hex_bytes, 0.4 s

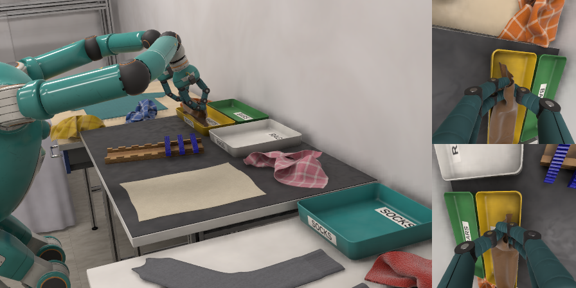R -85 409 1721, 33 93 14, -86 36 -36, 0, tips 0 -9 144, 12 -5 144, -12 5 148. L -161 416 1907, 32 93 14, 86 -35 37, 0, tips 0 16 144, 12 1 145, -12 0 144. Base. Camera 498, -2 30 95, 100 8 0

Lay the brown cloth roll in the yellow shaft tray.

8087A48AD80F8127FCFFF8008008008008008008008008007EB8528AA7EE7F37FCFFF800800800800800800800800800800800800
